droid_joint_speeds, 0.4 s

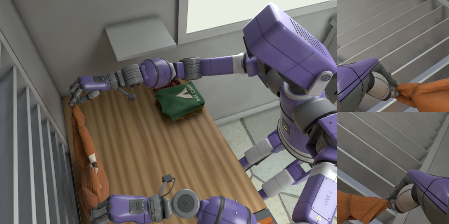R joints 91 31 -40 71 19 -27 32, 801 -214 1160, 81 10 -58, 58 8 81, 0, tips 14 43 124, 22 53 126, 5 42 123, -13 47 122. L joints 105 44 -71 84 3 -32 74, 764 191 1160, 81 -10 -58, -58 7 -81, 0, tips 15 -42 125, 22 -55 127, 4 -48 124, -13 -47 122. Torso joints 425. Base. Camera 645 427 1823, -17 -60 -78, -96 28 0

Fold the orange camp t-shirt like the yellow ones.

[-0.26, 0.08, 0.05, 0.19, -0.04, -0.06, 0.05, 1.00, 0.000, 0.000, 0.000, 0.000, 0.000, 0.000, 0.000, 0.000, 0.000, 0.000, 0.000, 0.000, -0.23, 0.08, 0.03, 0.16, -0.06, -0.06, 0.03, 1.00, 0.000, 0.000, 0.000, 0.000, 0.000, 0.000, 0.000, 0.000, 0.000, 0.000, 0.000, 0.000, 0.000, 0.000, 0.000, 0.000]
